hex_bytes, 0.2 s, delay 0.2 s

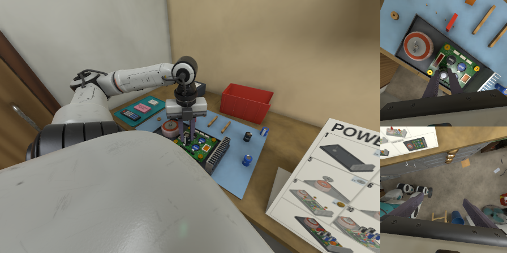R 396 223 -324, 0 100 0, 54 0 -84, 128. L -13 374 350, 0 100 0, 99 0 12, 27. Base. Head 58 42. Camera 440, 0 67 74, 100 0 0

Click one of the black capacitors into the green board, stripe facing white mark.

8008008008008008000008007F9850800800800FFC800800800800800
